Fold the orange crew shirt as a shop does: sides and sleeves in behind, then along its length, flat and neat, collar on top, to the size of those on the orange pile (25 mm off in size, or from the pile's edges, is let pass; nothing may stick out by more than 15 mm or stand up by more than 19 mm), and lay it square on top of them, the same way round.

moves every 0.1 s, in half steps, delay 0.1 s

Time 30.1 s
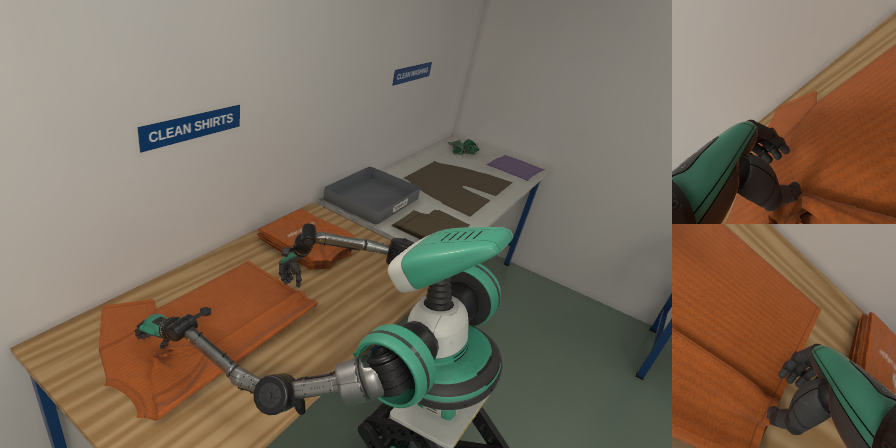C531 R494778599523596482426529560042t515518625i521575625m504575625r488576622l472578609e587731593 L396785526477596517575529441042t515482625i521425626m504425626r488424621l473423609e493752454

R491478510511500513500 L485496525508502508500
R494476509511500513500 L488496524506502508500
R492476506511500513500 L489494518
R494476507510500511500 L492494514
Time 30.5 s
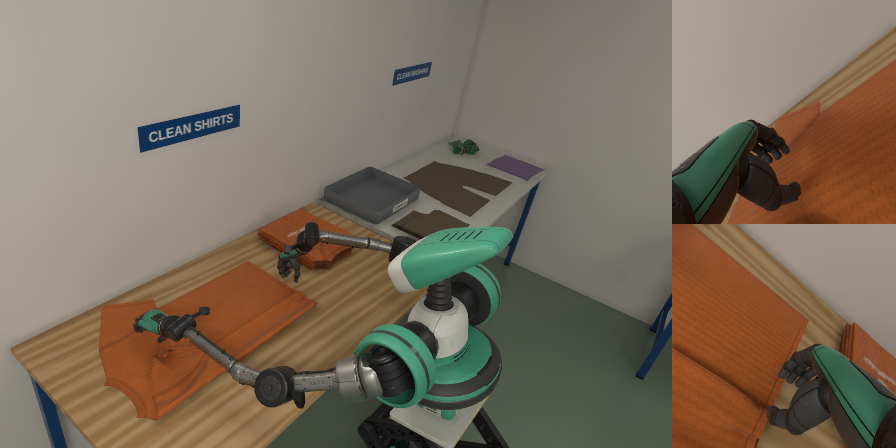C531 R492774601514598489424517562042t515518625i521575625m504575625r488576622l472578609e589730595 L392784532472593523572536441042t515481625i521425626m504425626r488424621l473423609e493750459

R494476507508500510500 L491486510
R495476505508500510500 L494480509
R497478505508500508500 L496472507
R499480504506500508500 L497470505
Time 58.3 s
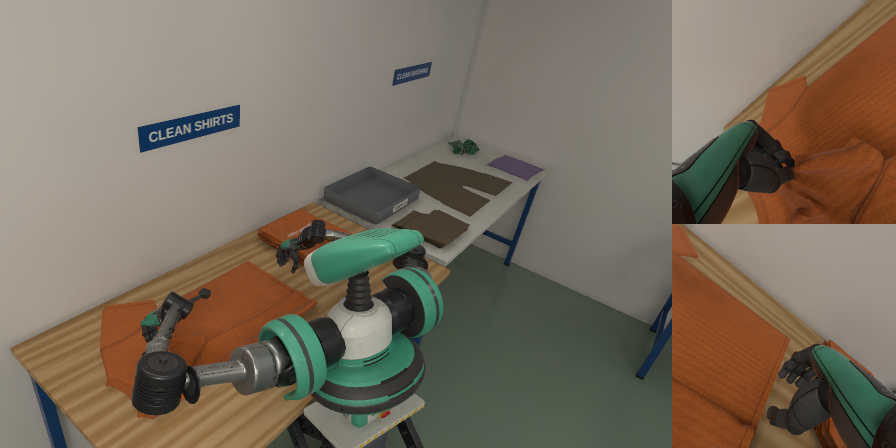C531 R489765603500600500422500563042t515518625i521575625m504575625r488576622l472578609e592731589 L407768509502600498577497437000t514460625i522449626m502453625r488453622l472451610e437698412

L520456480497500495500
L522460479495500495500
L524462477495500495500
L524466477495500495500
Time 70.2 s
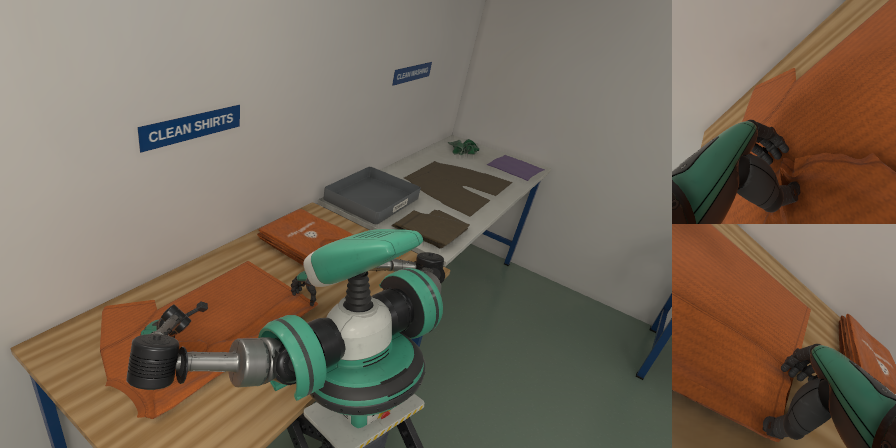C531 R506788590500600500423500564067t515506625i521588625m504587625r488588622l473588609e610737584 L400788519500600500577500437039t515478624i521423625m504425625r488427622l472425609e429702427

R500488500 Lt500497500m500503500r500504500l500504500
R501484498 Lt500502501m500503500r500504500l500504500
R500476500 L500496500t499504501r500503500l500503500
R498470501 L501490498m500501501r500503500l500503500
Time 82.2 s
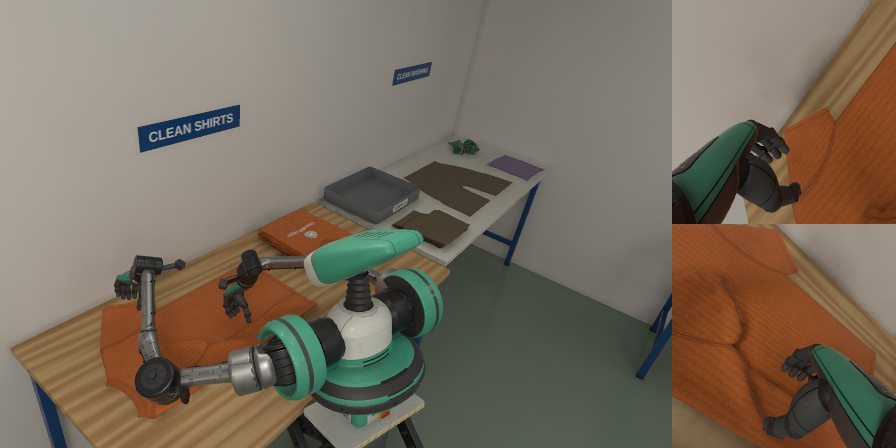C531 R456772541527594478427534559067t515506625i521588625m504587625r488588622l473588609e538732573 L379757536487599490559500419043t515482624i521424626m504424625r488424622l472422609e425738445

L503496505499502502500
R500500500
L500498500
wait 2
R500498516502500501500t500504500i500494500m500495500r500495500l499497500 L493502504t500498500i500502500m500501500r500502500l500502500
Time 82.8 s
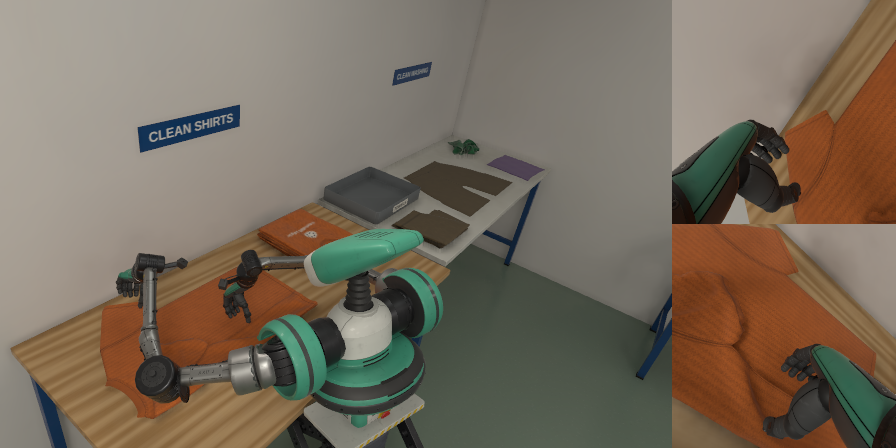C531 R456772541527594478427534559067t515506625i521588625m504587625r488588622l473588609e538732573 L380756537486598490558500419043t515482624i521424626m504424625r488424622l472422609e425738446

R501498535503500503500t500510500i500489500m500489500r500489500l499492500 L485506509499500502500t500493499i500504499m500502499
R500496549503500505500t500511500i500488500m500488500r500488500l499492499 L482508514499502504500t500498500i500502500m500501500
R499496551503500505500t500510500i500495500m500495500r500495500l500495498 L483508516498502506500t500501500m500501500
R500496554503500505500t500503500i500496500m500496500r500497500l500500499 L481510516498502506500
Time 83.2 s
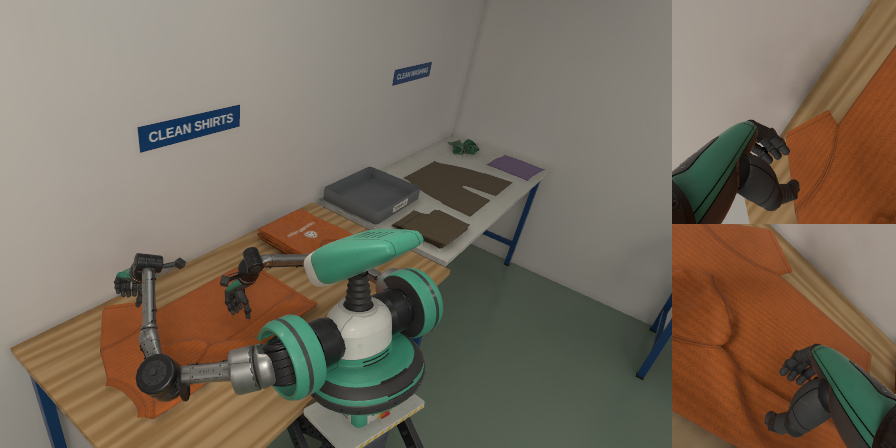C531 R456772547525595480427532560049t515514625i521578625m504578625r488578622l472580610e540732575 L377757539485598489558500418037t515478624i521427625m504425625r488425622l472423609e425738448

R500496556505500505500t500503500i500498500r500498500l500498500 L479512515498502506500
R498496562505500505500t500505499i500496500m500497500 L478512515498504506500
R499498566505500505500t500501500i500499500m501500500 L477512517500504506500
R500498572505500505500 L475516518498504508500
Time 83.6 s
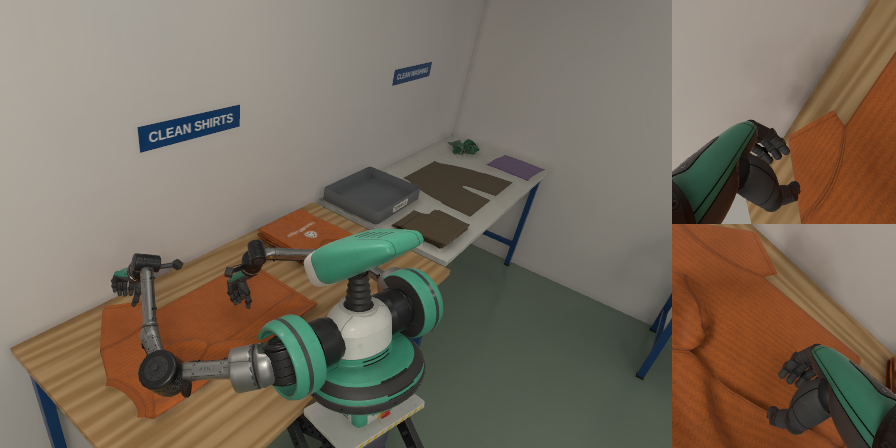C531 R455771559522596482426528561039t515519624i521574625m504574625r488575622l472577609e544731578 L373760542481597488556501417039t515481624i521426626m504426625r488425622l472423609e425739452

R499498574505500505500t500499500i500501500m500501500 L475518518498502508500
R498498580506502508500 L474520520498504508500
R497498582506502508500 L474520520498504508500
R498498586506500508500 L474522522497504510500
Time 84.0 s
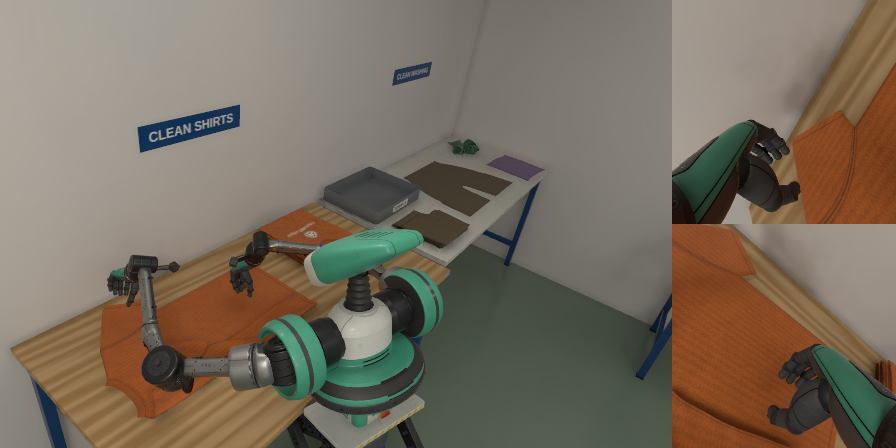C531 R454771574518597485425523562039t515520624i521574625m504574625r488575622l472577609e548730580 L367763546476596488554503416040t515481624i521426626m504426625r488425622l472423609e426740456

R498498586506500508500e513504507 L474522522497504510500
R498498588506500508500 L474526520497506510500
R496500586506500508500 L475524518498506508500
R497502584506500508500 L477524519498506508500
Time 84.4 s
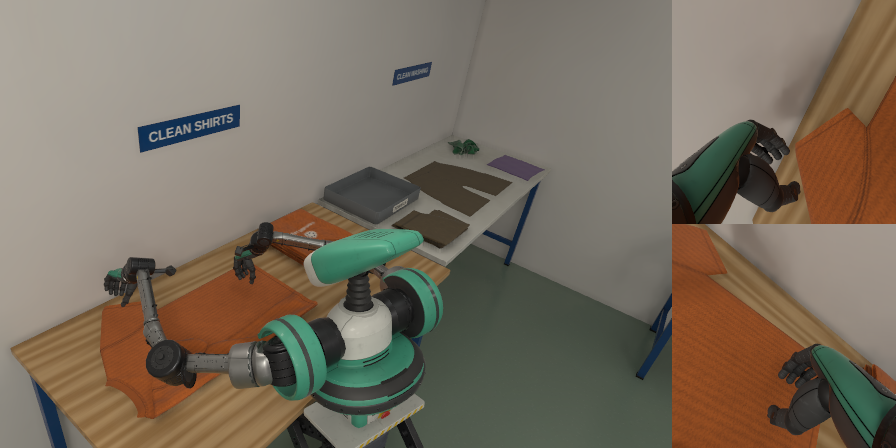C531 R453771592513598489424517562039t515520624i521574625m504574625r488575622l472577609e551730582 L362768550470594486551504414040t515481624i521426626m504426625r488425622l472423609e426741462

R497506582506500508500 L478524519497504510500
R496512578506500508500 L481526518497504510500
R495516573506502508500 L481526516498506508500
R495522567506502508500 L482524512498506508500
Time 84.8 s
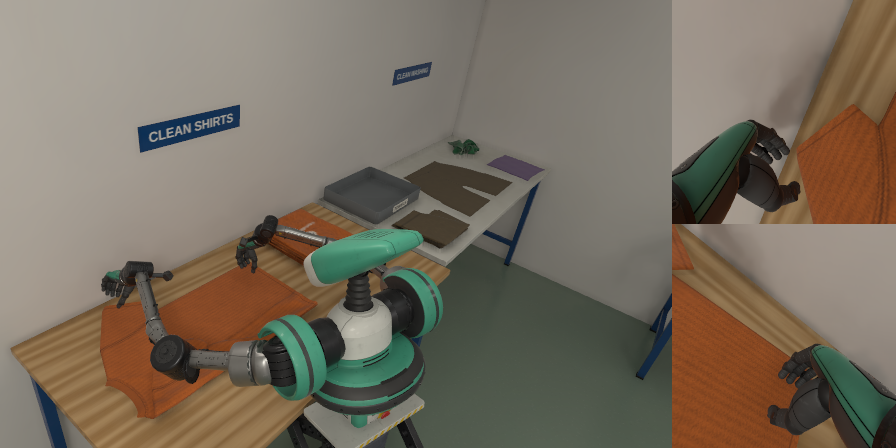C531 R452773609509599493423511563039t515520624i521574625m504574625r488575622l472577609e551730582 L357773554464592486548505412040t515481624i521426626m504426625r488425622l472423609e427741467

R496524563506500508500 L484524512498506508500
R496526557507500506500 L487522511498504506500
R496524555505500505500 L489522510498504506500
R496524548505500505500 L490520508498504506500
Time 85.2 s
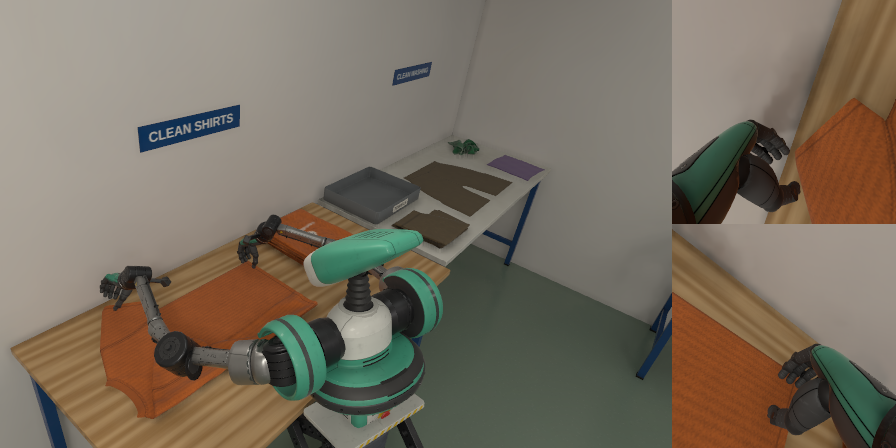C531 R451777622504600496423506563039t515520624i521574625m504574625r488575622l472577609e548731580 L354778557460590485544505410040t515481624i521426626m504426625r488425622l472423609e429742471

R496522547505500505500 L490520506498504506500
R495522542505500505500 L492516508498504506500
R496518538505502505500 L492516506
R498512524 L497510505499502502500
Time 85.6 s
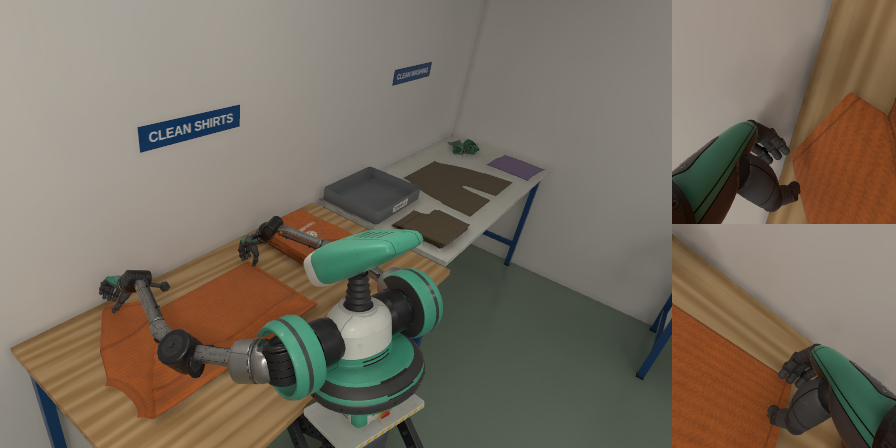C531 R450782632501600499422502563039t515520624i521574625m504574625r488575622l472577609e543731577 L352782559456589486541506409040t515481624i521426626m504426625r488425622l472423609e430743473

L499504502
hold
L501498498
hold
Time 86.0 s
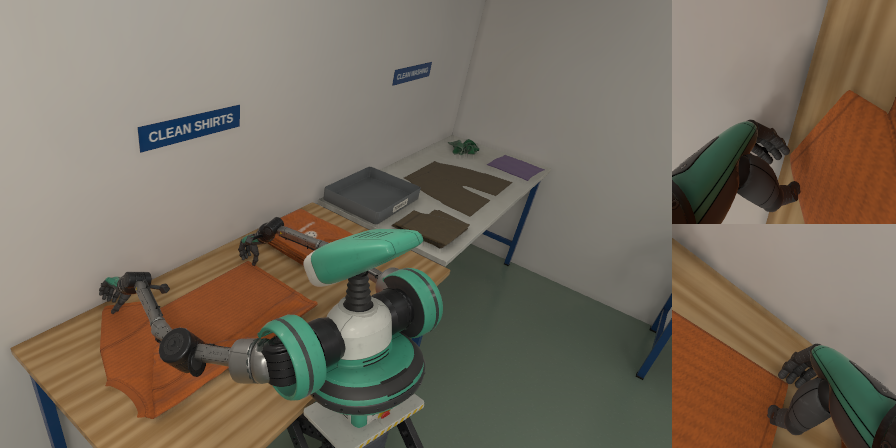C531 R450784635500600500423500564039t515520624i521574625m504574625r488575622l472577609e540731575 L351784559455588486540506409040t515481624i521426626m504426625r488425622l472423609e430743475

hold
R500504500 L500504500
R502510499 L500510500
R502516499 L501516502
R502518501 L501518502
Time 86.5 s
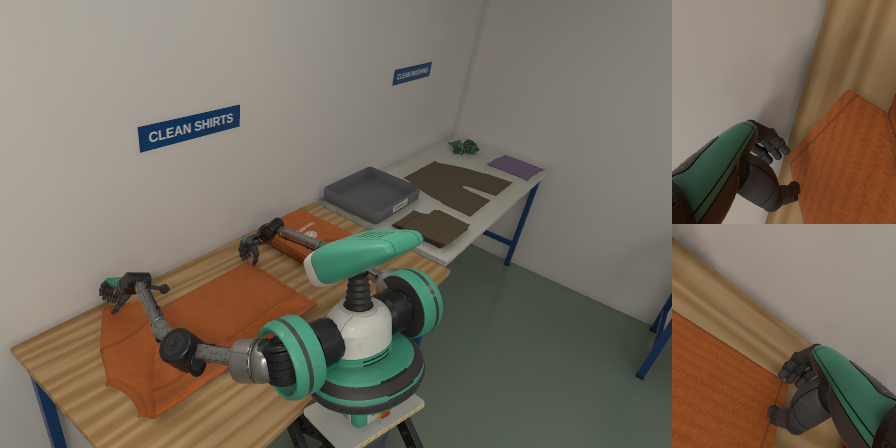C531 R450785635500600500423500564039t515520624i521574625m504574625r488575622l472577609e540731575 L351785559455588486540506409040t515481624i521426626m504426625r488425622l472423609e430743475

R500520500 L501518502
R501520498 L499518502
R501516498 L499516502
R502512501 L501514502
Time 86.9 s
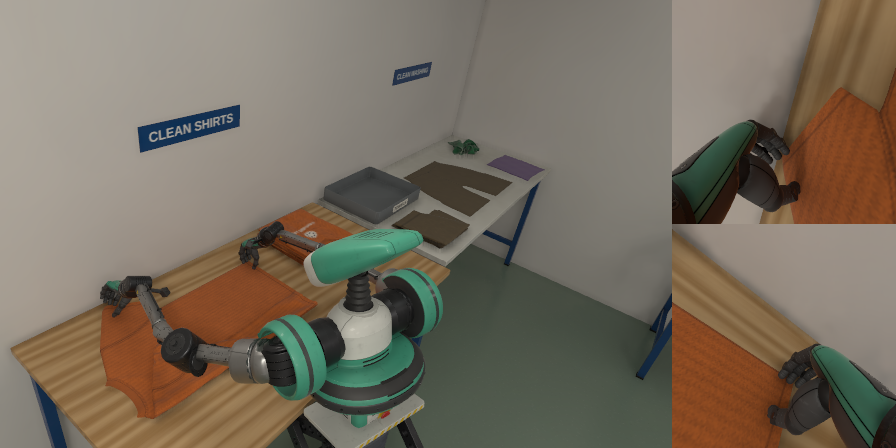C531 R450789635500600500423500564039t515520624i521574625m504574625r488575622l472577609e540733574 L351789560455588486540506409040t515481624i521426626m504426625r488425622l472423609e431744476

R501508502
L501510498500500500500t501499501i501498500
hold
Rt499499500
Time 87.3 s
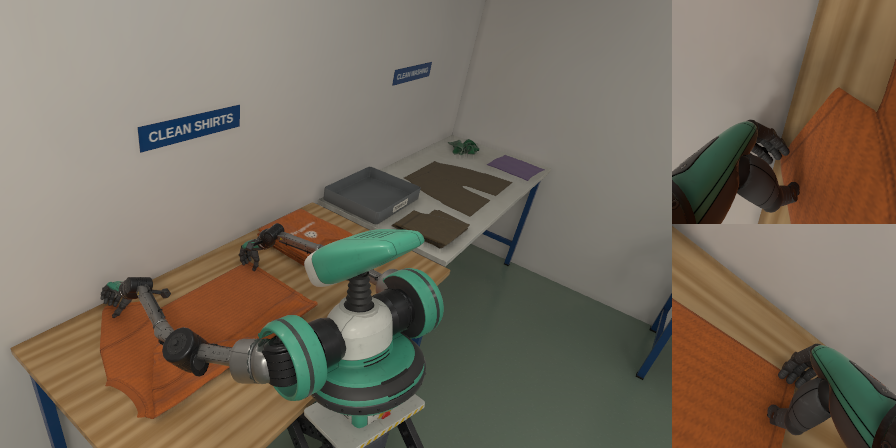C531 R450790635500600500423500564039t516520624i521574625m504574625r488575622l472577609e539733574 L351789560455588486540507409040t514481624i520427625m504426625r488425622l472423609e431744476

Li501499500
Lt502500500
R500502500t499502500i500497500m500497500r500497500l500497500 Lt502496500i501502500m500502500r500503500l500502500
R501502498t499504500i500495500m500495500r500495500l500495500 L499508498t501494500i500504500m500505500r500505500l500505500
R503504497m500495500r500495500l500495500 L501504496r500505500
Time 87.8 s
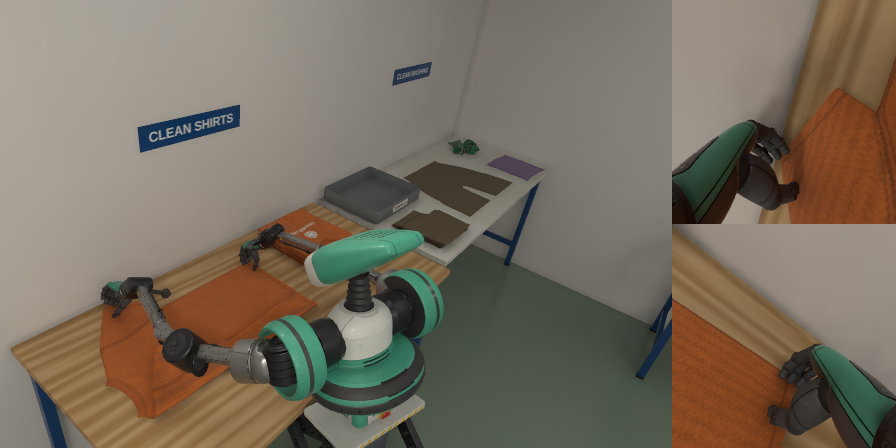C531 R450790635500600500423500564038t515520624i521573625m504574625r488574622l472576609e540733574 L351789560455588486540506409039t514480625i521426625m504426625r488426622l472424609e431744476

R505502497t500504500i500495500m500495500r500495500l500495500 L502504492t501494500i500505500m500505500r500505500l500505500
R505502497t500504500i500495500m500495500r500495500l500495500 L502504492t501495500i500505500m500505500r500505500l500505500
R505502497t500504500i500495500m500495500r500495500l500495500 L502504492t501495500i500505500m500505500r500505500l500505500
R505502497t500504500i500495500m500495500r500495500l500495500 L502504492t501495500i500505500m500505500r500505500l500505500
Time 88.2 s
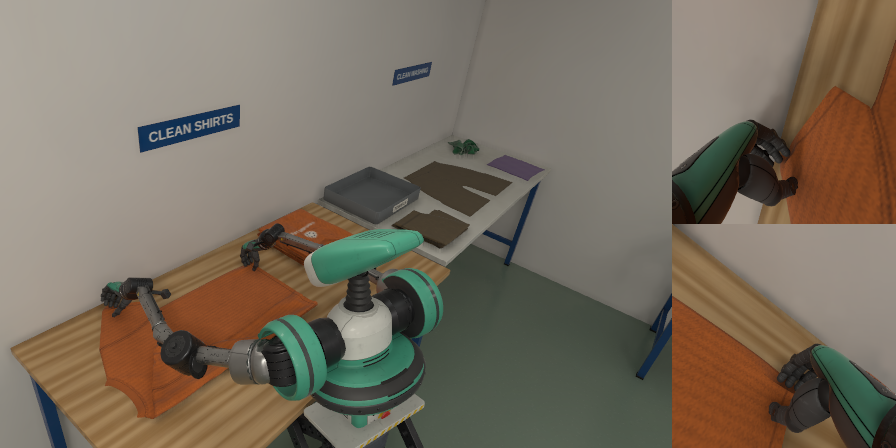C531 R451790634500600500423500564028t515524624i521567625m504567625r488567622l472569609e542734576 L352789559455588486540507409027t514473625i521430625m504433625r488433622l472430609e431745474

R505502497t500504500i500495500m500495500r500495500l500495500 L502504492t501495500i500505500m500505500r500505500l500506500
R505502497t499504500i500495500m500495500r500495500l500495500 L502504492t501495500i500505500m500505500r500505500l500506500
R505502497t499504500i500494500m500495500r500495500l500495500 L502506492t500495500i500506500m500505500r500505500l501506500
R505502495t499504500i500494500m500495500r500495500l501495500 L502506492t500495500i500506500m500505500r500505500l501506500
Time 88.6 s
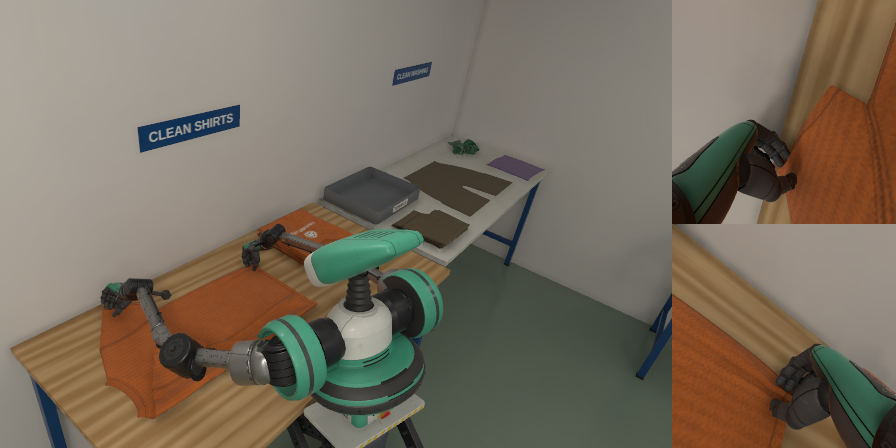C531 R452790634500600500423500564017t516529624i521561626m504561625r488561622l472563609e545735577 L352789558454588487540507409016t515468625i521435626m504439625r488439622l472438609e431746472

R505502495t500505500i500494500m500495500r500495500l501495500 L502506492t500494500i501506500m500505500r500505500l500506500e495496488
R505504495t500505500i500493500m500495500r500494500l500495500 L503506490t500494499i501507499m500505500r500505500l500506500
R505504497t500505500i500493499m500495500r500494500l500495500 L503506490t500494499i501507499m500505500r500506500l500506500
R505504497t500506500i500492498m500495500r500494500l500495500 L502508492t500494500i500507499m500505500r500506500l500506500
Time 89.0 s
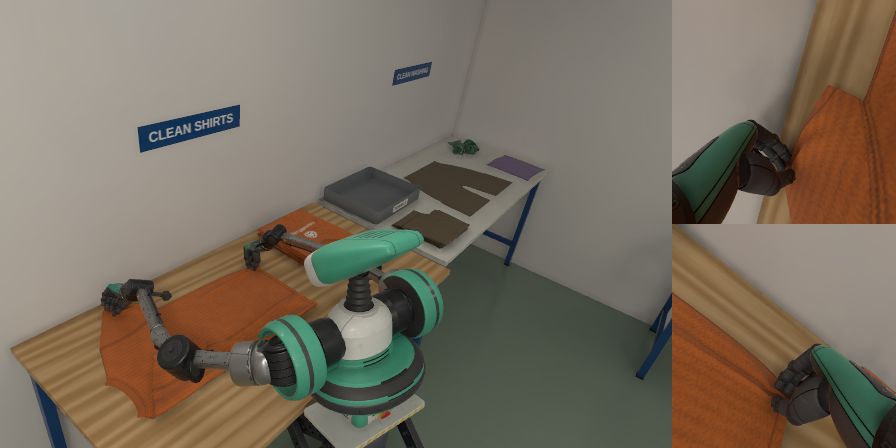C531 R453790633500600500423500564007t515533625i521555627m504555625r488554622l472556609e547736579 L353789557454588487540507409004t515462625i521441626m504445625r488446622l472445610e430745470

Rt500506500m500495500r500495500l500495500 Li500506500m500505500r500506500
Rt500507500m500495500l500496500 L501508496t501493499i500501499m500506499
R502504501t500505499i500497499m500498499 Li500504499m500502499
Rt501517494i499490496m501495497 Lt502484494i499511496m500504497
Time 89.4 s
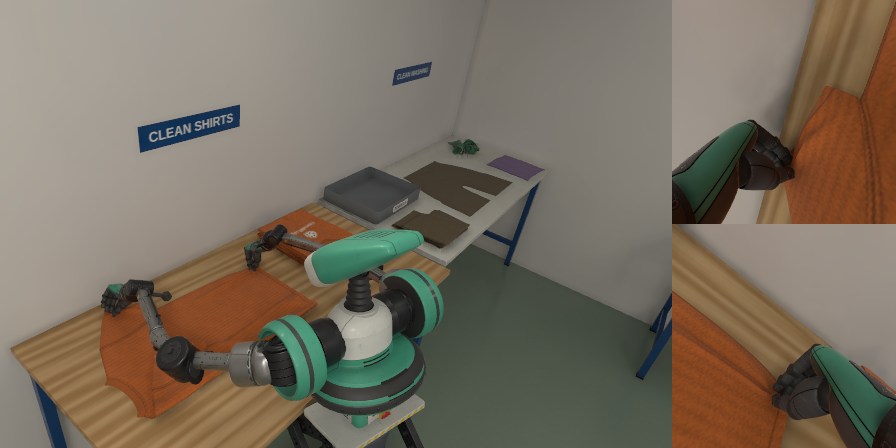C531 R454790632499600500423499564000t515536626i521551626m504550626r488548622l472550609e548736579 L353788556454588487540507409000t514460626i521443627m504450626r487453622l472451610e429745469

Rt503528488i498483493m501491495 L499508498t503473488i499517494m501507496
Rt504535483i497479490m501489494 Lt504467483i498521491m501509495
Rm501490495
Lt505472485
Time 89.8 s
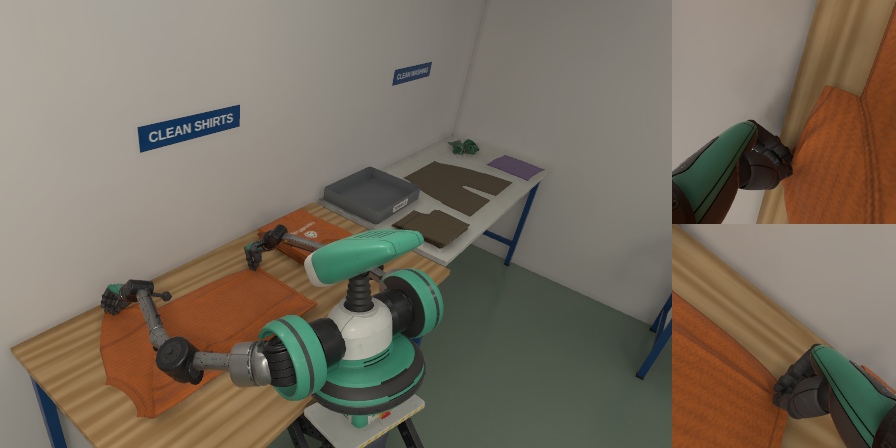C531 R454790632500600500423500564000t514537625i520551626m504549625r488547622l472549609e549736579 L353788556454588487540507409000t514453623i524444626m505452624r488453622l472451610e429745469

Lt503480488i495511494
Lt503483490
Li497510495
Li500512494
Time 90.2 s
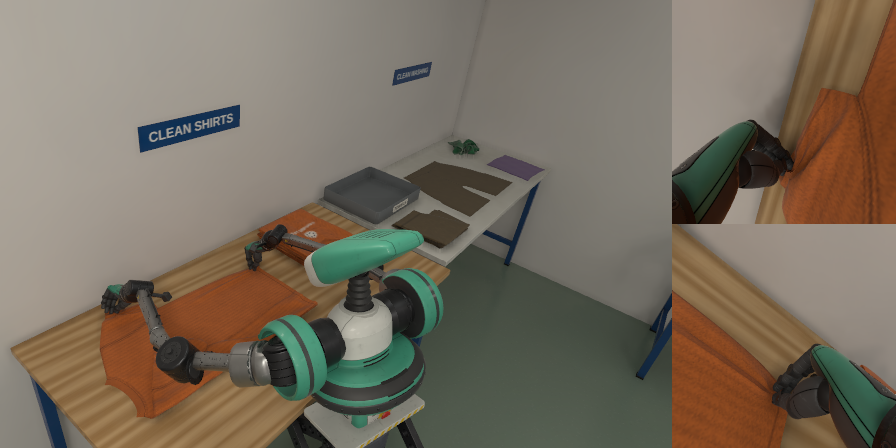C531 R454790632500600500423500564000t516537625i521551626m506549626r488547622l472549609e549736579 L353789556455588486540507409000t513443619i520451624m504451625r488453622l472451610e429746469

hold
L500502500
R498500499 L502494499
R500496500 L503484497i499512495
R501492498 L505472495
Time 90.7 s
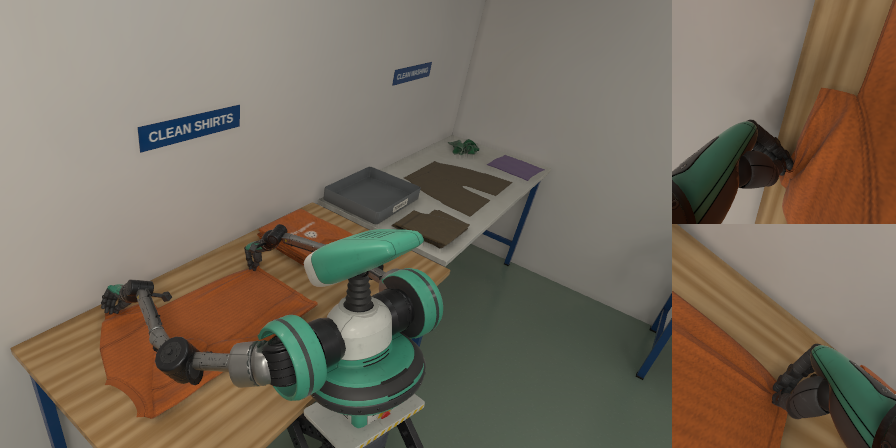C531 R454790632500600500423500564000t516537625i521551626m506549626r488547622l472549609e549736580 L353788556455588486540506409000t513443619i520451623m504451625r488453622l472451610e429746469

R502488499 L508466494m501508496
R503486497 L512462493
R503488497 L513464491
R503488497 L513466489
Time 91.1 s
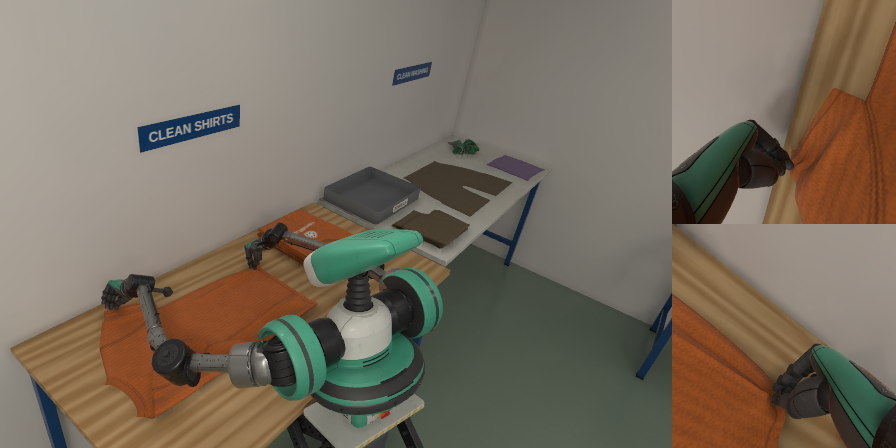C531 R454788632500600500423500564000t515537625i522551626m506549626r488547622l472549609e550735580 L355782555455588486540507409000t512442619i519451624m502451625r488453622l472451610e428744466

R505490497 L513470491
L508480494t506490494i501510495m502505497r500496500l500496500
Lt504496497i502507497m502504498
R500500500 Lt503501500i502503500m501502500
